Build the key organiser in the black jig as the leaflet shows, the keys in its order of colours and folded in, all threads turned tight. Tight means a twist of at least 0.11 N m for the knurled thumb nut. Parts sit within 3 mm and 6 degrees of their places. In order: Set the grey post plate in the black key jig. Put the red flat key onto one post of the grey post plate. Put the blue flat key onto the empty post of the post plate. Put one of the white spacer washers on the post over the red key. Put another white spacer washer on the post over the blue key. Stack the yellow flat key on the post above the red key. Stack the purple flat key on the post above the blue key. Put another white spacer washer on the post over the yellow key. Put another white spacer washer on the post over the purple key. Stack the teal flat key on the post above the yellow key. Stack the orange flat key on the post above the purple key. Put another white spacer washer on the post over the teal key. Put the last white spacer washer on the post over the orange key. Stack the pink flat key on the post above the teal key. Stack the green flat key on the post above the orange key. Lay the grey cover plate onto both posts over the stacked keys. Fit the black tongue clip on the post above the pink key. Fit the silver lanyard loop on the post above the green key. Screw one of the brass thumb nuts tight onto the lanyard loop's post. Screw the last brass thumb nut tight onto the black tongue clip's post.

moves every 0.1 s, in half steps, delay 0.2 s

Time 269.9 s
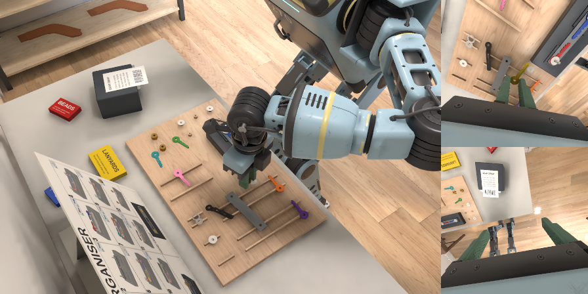C552 R437640499501600500445501583110e441612570 L507703378500600499561501579018e581643362

L505500556
L504506532502498499500
L501504514
hold
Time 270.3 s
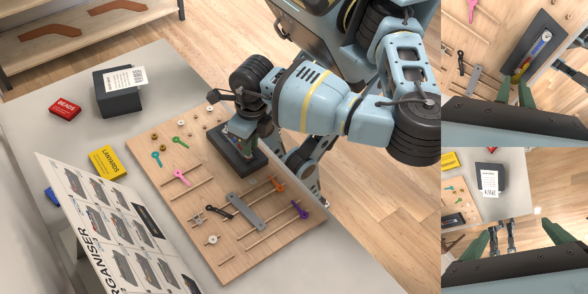C552 R437640499501600500445501583110e441612570 L509702400500600500556500583018e575641362

hold
hold
hold
L498512501
L498524501
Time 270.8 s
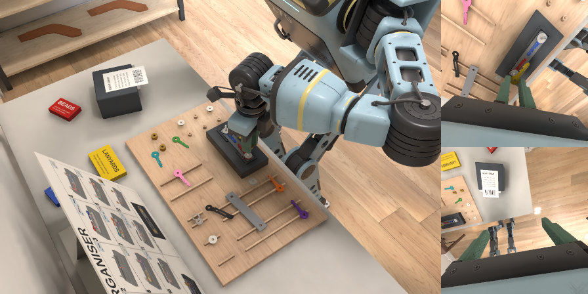C552 R437640499501600500445501583110e441612570 L509702402500600500555500583018e574641362

L498522501
L500514500
L500506500
hold
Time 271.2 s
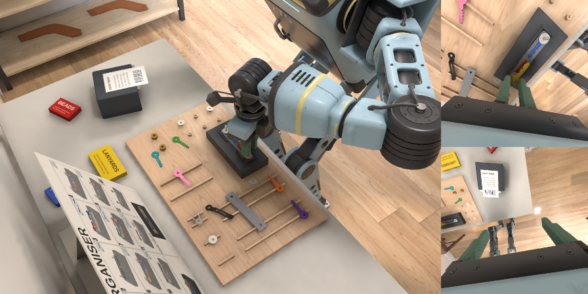C552 R437640499501600500445501583110e441612570 L508706402500600500555500583018e573643362

hold
L500510500
L500518500
L500518500
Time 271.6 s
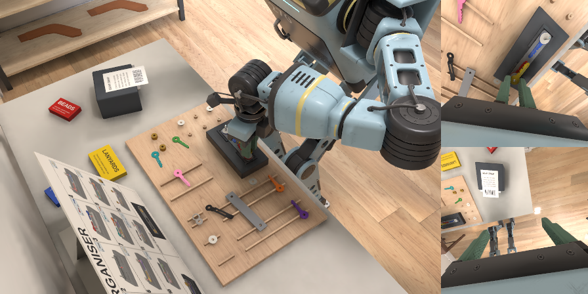C552 R437640499501600500445501583110e441612570 L508707402500600500555500583018e573643362

L500514500
L500508500
L500502500498500501510
L500500500498500501509
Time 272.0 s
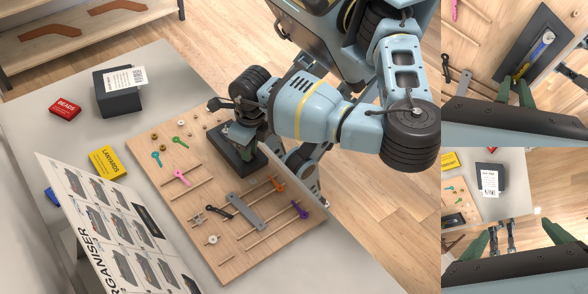C552 R437640499501600500445501583110e441612570 L509711402500600500555500583018e573645362

L500500500500500500500
hold
hold
hold
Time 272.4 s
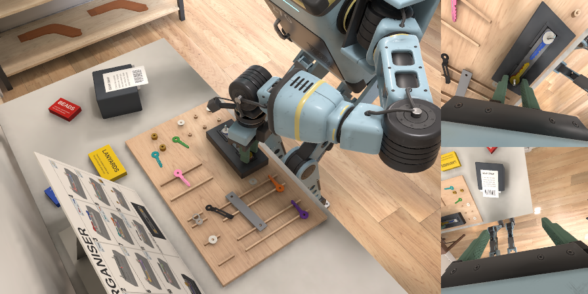C552 R437640499501600500445501583110e441612570 L509711403500600500555500583027e573645362

L502474496500502500500
L510452487500508500500
L533464457500526500500
L559490425500544500500e596502497
L573508407500552500500e614510504
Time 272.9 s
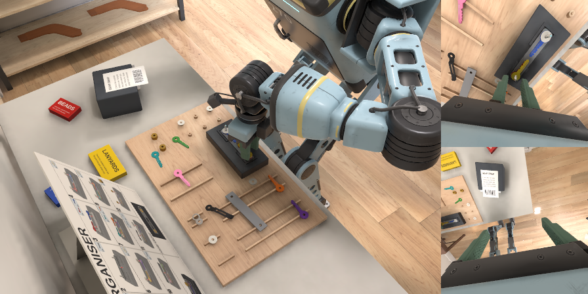C552 R436640499501600500445501583110e441612570 L509705401500600500558500582027e575643362

L574514406500554500500
L571516408500554500500
L566516415499552498500
L558514428499544498500
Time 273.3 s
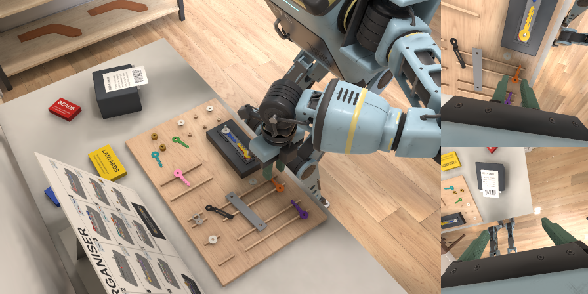C552 R437640499501600499445501583110e441612570 L524706383500600500583500556027e598646363

L545510443500534500500
L529510463500524500500
L515512481499514498500
L504508492
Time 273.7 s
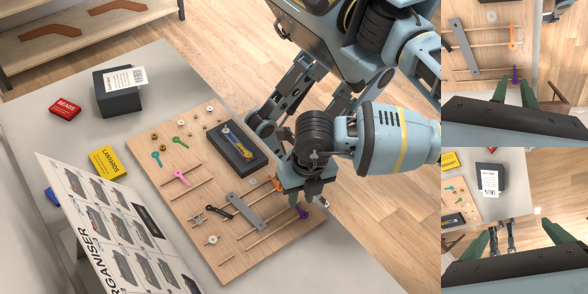C552 R437640499501600499445501583110e441612570 L536708367500600500596500527027e613649367

L500504497
hold
hold
hold
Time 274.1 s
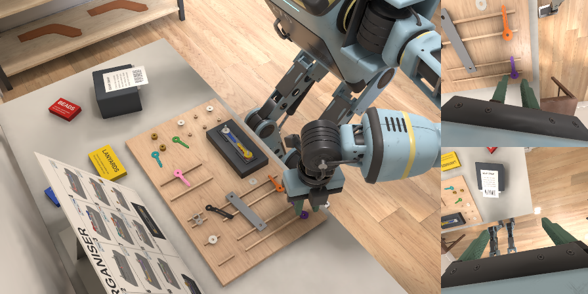C552 R437640499501600499445501583110e441612570 L538710364501600500598499521027e615650368

L500518500
L499534498500502500500
L500534497
L500522500
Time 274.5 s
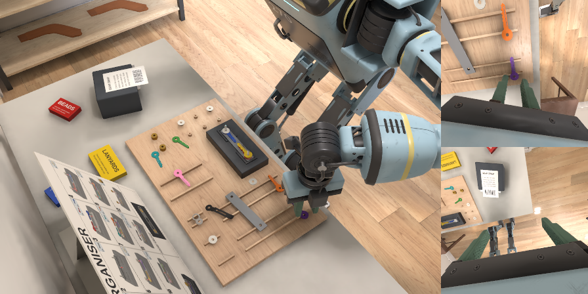C552 R437640499501600499445501583110e441612570 L538713365501600500598499521027e615650368

L500512500
hold
hold
L500504500500500500485
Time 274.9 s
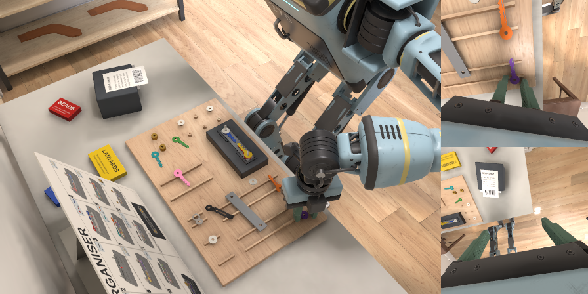C552 R437640499501600499445501583110e441612570 L538717364500600500598500520027e614651367

hold
hold
hold
hold
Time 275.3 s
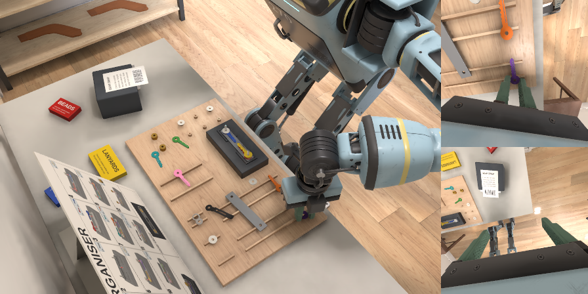C552 R437640499501600499445501583110e441612570 L538717364500600499598500520018e614651367

hold
L498476504502496499500
L496450511502486499500
L479454529500456500500
L465474547500428500500e464486485
L458484557500416500500e452486483
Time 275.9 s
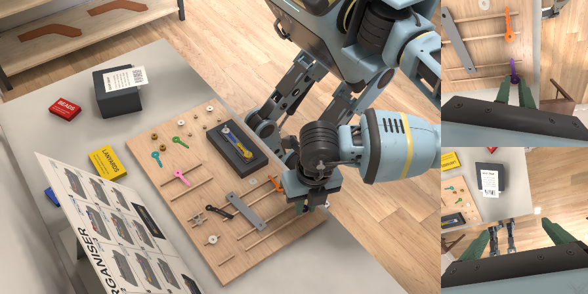C552 R437640499501600500445501583110e441612570 L537710366500600500596500529018e614650367

L456488558500412500500e448488484
L456492558500410500500e445488484
L456492558500408500500e440490488
L456494558500410500500e438488487
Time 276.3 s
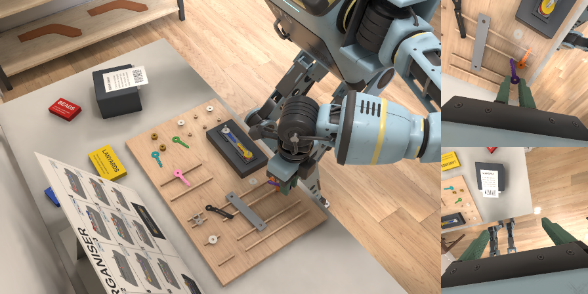C552 R437640499501600500445501583110e441612570 L528707378500600500561500580018e605647364

L456494558501410502500e434486492
L458492557501410502500
L459492559500410500500
L458494560500410500500
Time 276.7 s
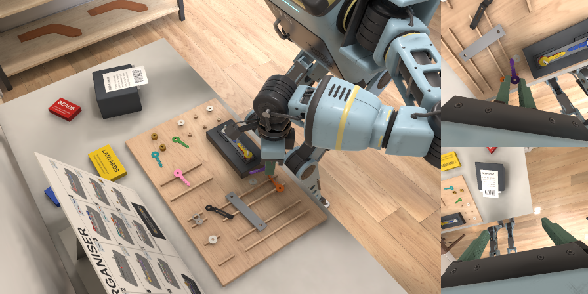C552 R437640499501600500445501583110e441612570 L518705391500600500498500600018e591644362

L456494558500410500500e427488503
L456494558501408502500e427484510
L456492558501406502500e425486514
L455492559500404500500e420486518
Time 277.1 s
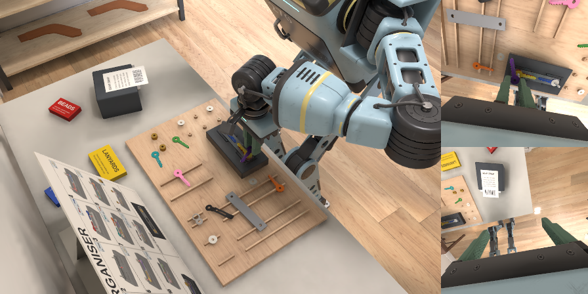C552 R437640499501600500445501583110e441612570 L509704404500600500436501577018e575642362

L455492559500406500500e424482522
L458494557500412503500
L466494548500424500500
L474496535501444502500
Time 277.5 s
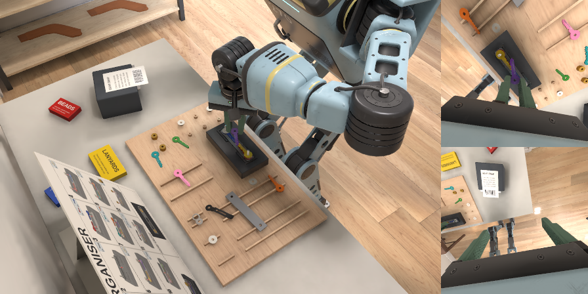C552 R437640499501600500445501583110e441612570 L499702417500600500401500517018e558638366

L485506519501466502500
L493506510500484500500
hold
hold
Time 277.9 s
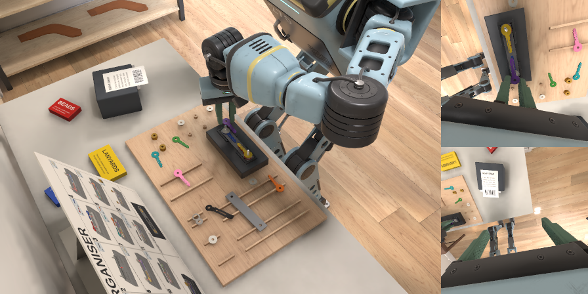C552 R437640499501600499445501583110e441613570 L495702423500600500402500482018e549638369

hold
hold
L499512498
L500524500
L500522500
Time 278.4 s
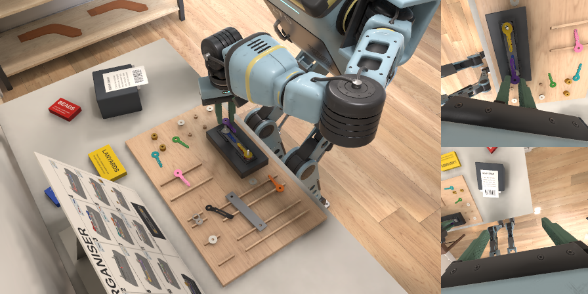C552 R437640499501600500445501583110e441613570 L494703423500600500402500480018e548638370

L500514500
hold
L500502500
hold
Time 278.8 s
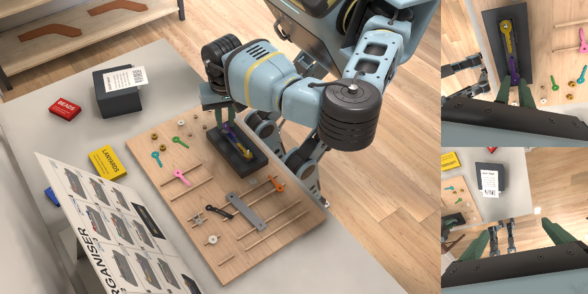C552 R437640499501600500445501583110e441613570 L494707423500600500402500480018e548640369

hold
L500510500
L500518500
L500518500
L500514500
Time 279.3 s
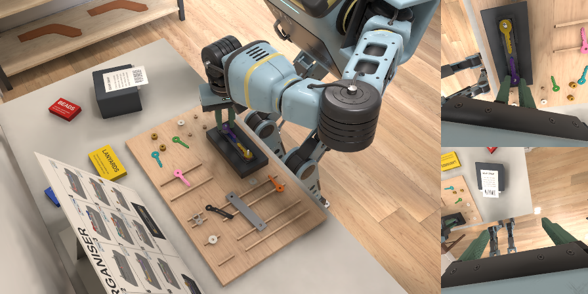C552 R437640499501600499445501583110e441613570 L494708423500600500402500480018e548641369

L500508500
L500502500500500500510
L500500500500500500509
hold
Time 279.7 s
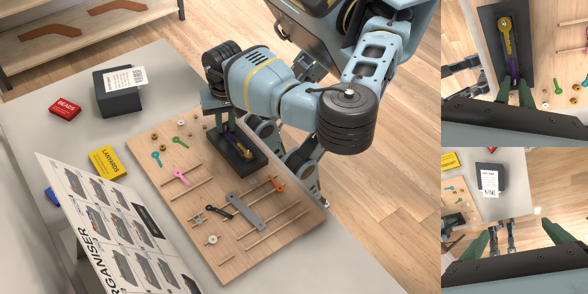C552 R437640499501600500445501583110e441613570 L494711423500600500402500480019e547642369

hold
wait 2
L498480504500512500500
L494464512500528500500e492472506
L488474527500560500500
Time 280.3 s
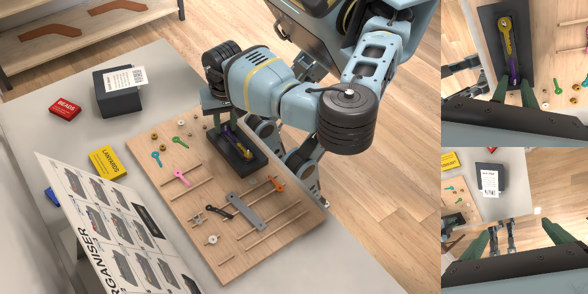C552 R437640499501600500445501583110e441613570 L494710423500600500402500481027e547642369

L482496539500588500500
L481508545500602500500
L479508546500606500500e455506527
L479508546500604500500e456502528
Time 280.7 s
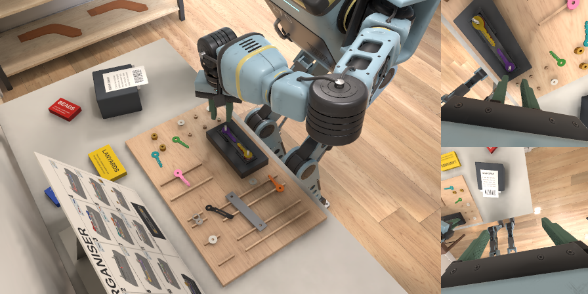C552 R437640499501600500445501583110e441612570 L491706430500600500405500532027e543640372

L479508546500604500500e457504530
L480506543500604500500e464506525
L480506540500598500500e465506527
L485506536500584500500e471508522
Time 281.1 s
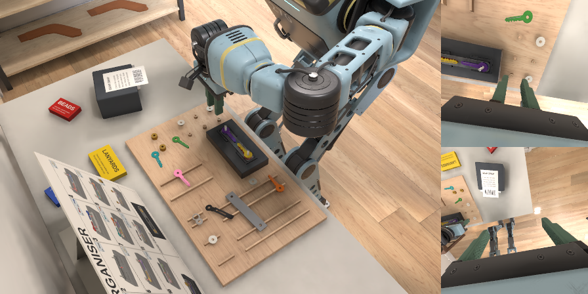C552 R437639499501600499445501583110e441612570 L487708440500600500455500589027e533641378

L486504528500568500496e476504521
L492508519500544500500
L496510511500524500500
L498508504502512499500
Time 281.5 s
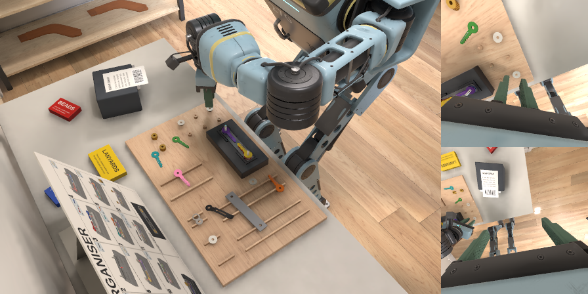C552 R437640499501600500445501583110e441612570 L484709446500600500508500600023e526642383

hold
hold
hold
hold
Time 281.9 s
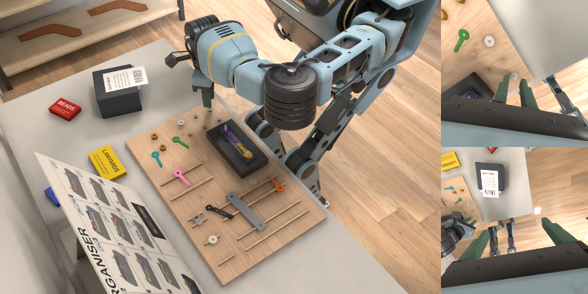C552 R437640499501600500445501583110e441612570 L483710448500600500520500598023e525644384

L500502500498480501500
L500504500498456501500
L502506499500436500500
L502506499500424500500e500500500
L499506498501428502500
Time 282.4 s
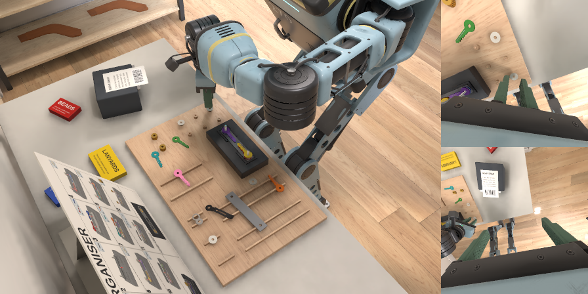C552 R437640499501600500445501583110e441612570 L483711448500600500498500600023e525644385

L500506500501438502500
L500512500500458500500
L500520500500476500500
L500522500500490500500
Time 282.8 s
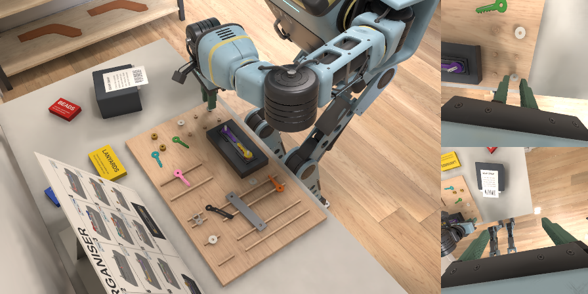C552 R437640499501600500445501583110e441612570 L483712448499600500450500587023e525644384

L500520500
L500512500
L500504500500500500490
hold
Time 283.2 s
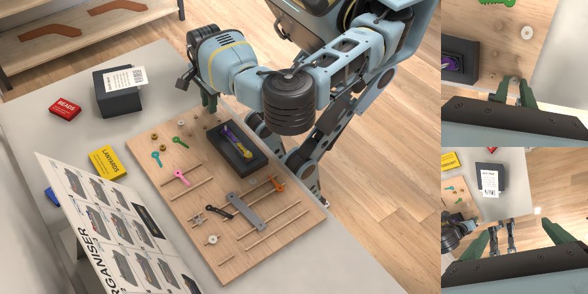C552 R437640499501600500445501583110e441612570 L483717448500600500444500583023e525647384

hold
hold
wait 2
L502470499e505480496
L507442490e514464489
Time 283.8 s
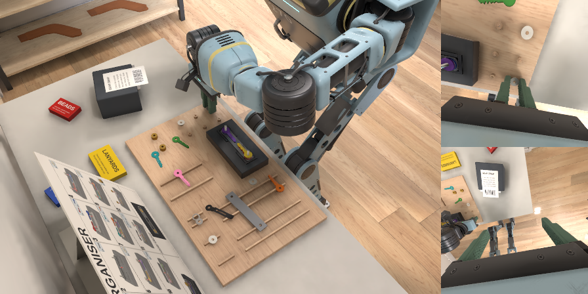C552 R437640499501600500445501583110e441612570 L483717448500600500444500583018e525647384

L523440455e543460467
L544454419
L557470396
L562486390
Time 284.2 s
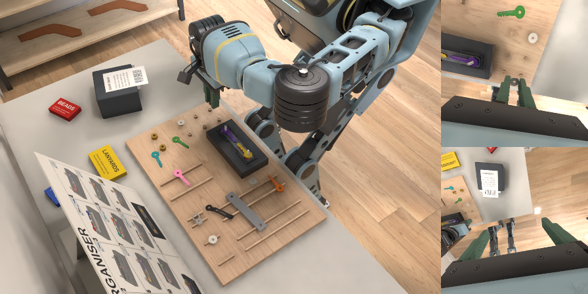C552 R436640499501600499445501583110e441613570 L485708443499600500444500583018e529642381

L559490390e616498445
L557492394e616500457
L549494410e598504473
L540496427e580506482
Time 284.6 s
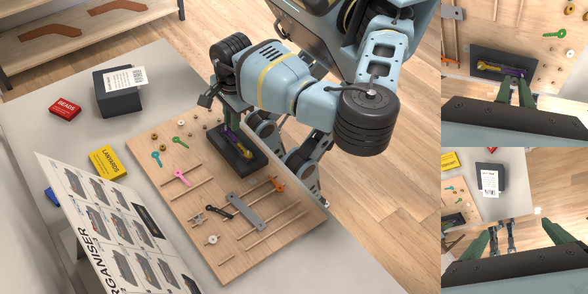C552 R437640499501600499445501583110e441612570 L500703417499600500444499583018e554640367

L527500452e551504491
L515506474
L506506488
hold
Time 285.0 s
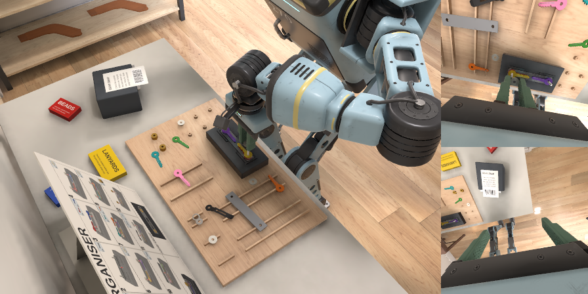C552 R437640499501600499445501583110e441612570 L508702404499600500444500583018e572641362

hold
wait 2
L498512501
L498522501
L500522500
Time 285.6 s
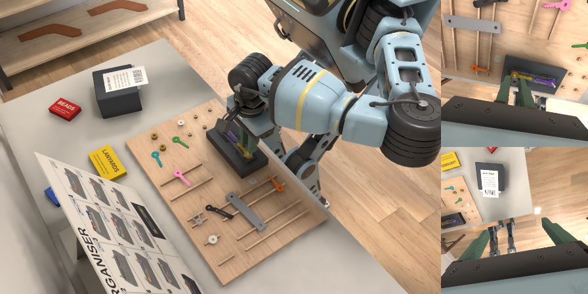C552 R437640499501600500445501583110e441612570 L508703403500600500444500583018e573642362

L500514500
L500506500
L500502500
hold
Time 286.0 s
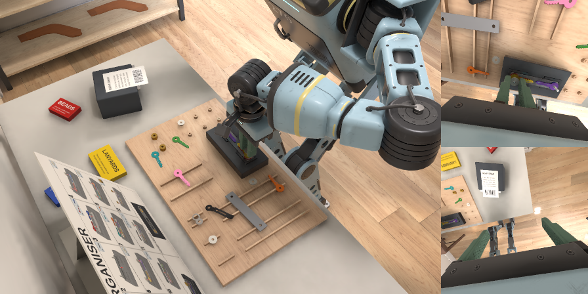C552 R437640499501600500445501583110e441612570 L508707403500600500444500583018e573644362

hold
L500512500
L500520500
L500516500
L500504500500500500510
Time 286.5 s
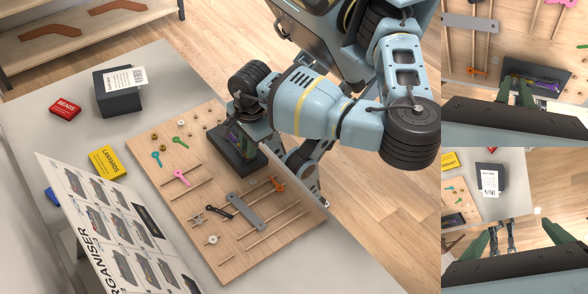C552 R437640499501600499445501583110e441612570 L508708403500600500444500583018e573644362

L500500500500500500505
hold
hold
hold
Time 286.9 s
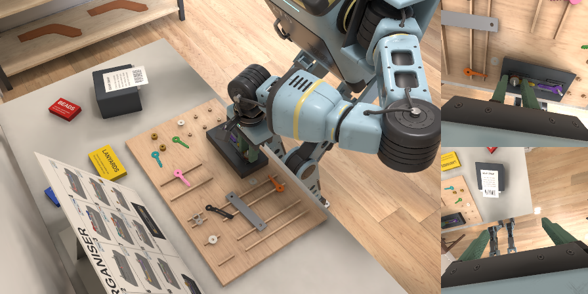C552 R437640499501600500445501583110e441612570 L508710403500600500444500583023e572645362

hold
L497476502500502500500
L490456507500508500500
L463462528500532500500e450474510
L435482550500558500500
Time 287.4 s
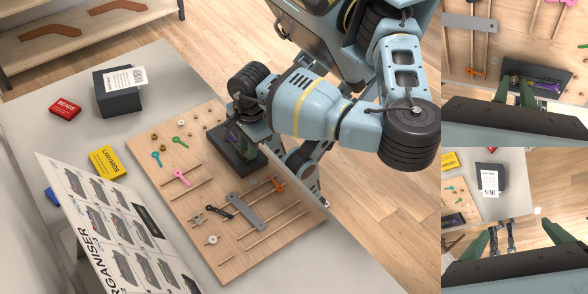C552 R437640499501600500445501583110e441612570 L507707403499600500445500584023e572644362

L414498562500572500500
L410508566500576500500
L411512568500578500500e391502548
L412512566500578500500
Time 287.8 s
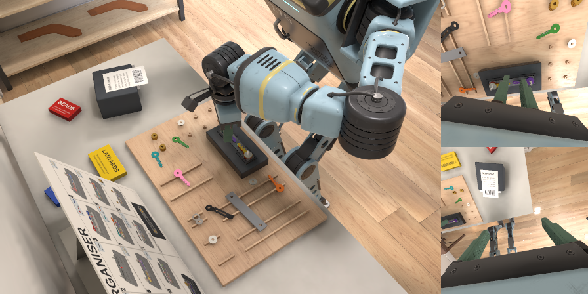C552 R436640499501600500445501583110e441612570 L493704414500600500486500599023e556641366

L416512564500574500500
L421512558501568502500
L435512547501556502500
L452514536500544503500
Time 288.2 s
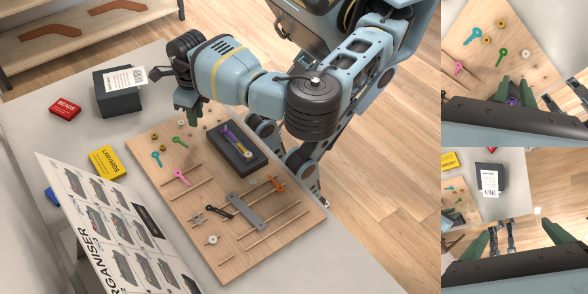C552 R437640499501600500445501583110e441612570 L474706428500600500542500591023e534643377

L473516521498526501500e474502525
L488518507500510500500
L496510501
hold
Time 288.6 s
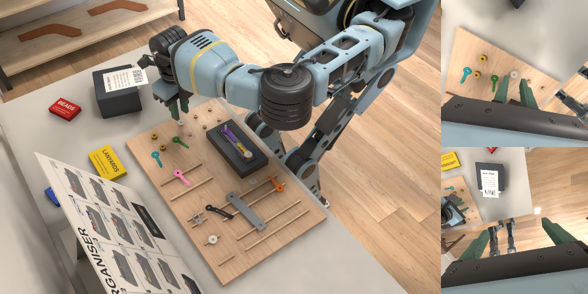C552 R437640499501600499445501583110e441612570 L465709435500600500565500576023e524645386

hold
hold
hold
L502518499
L502534499500502500500
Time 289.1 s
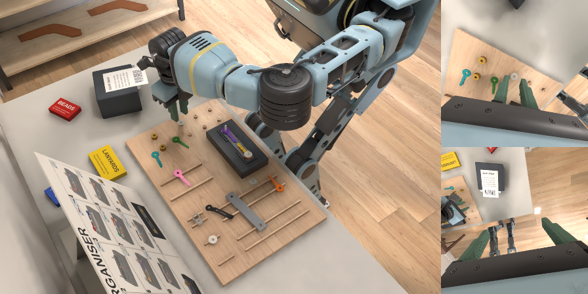C552 R437640499501600500445501583110e441612571 L464710435500600500565500576023e523646386

L502532499
L500522500
hold
hold
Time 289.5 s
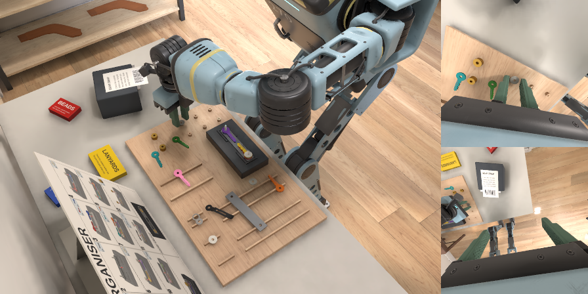C552 R437640499501600500445501583110e441612571 L465716435500600500566500575023e523649386

L500500500500500500490
hold
hold
hold
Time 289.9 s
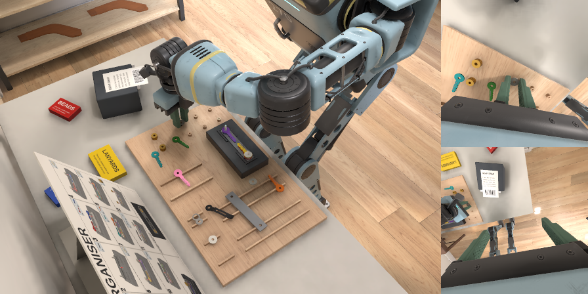C552 R437640499501600500445501583110e441612571 L465717435500600500566500575017e523649386

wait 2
L503476498
L514452495
L544446482
L577456469e563468447
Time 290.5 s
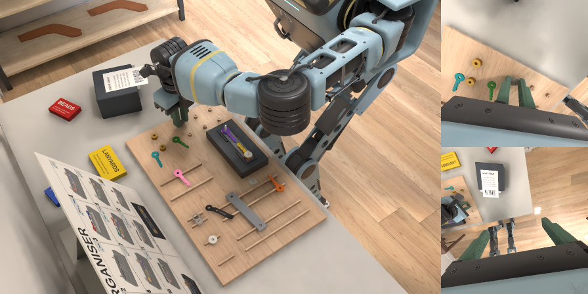C552 R437640499501600500445501583110e441612571 L465715435500600500566500575017e523649386

L594466461500500500500e578474441
L594474461e577484449
L579482468e568486461
L562488473
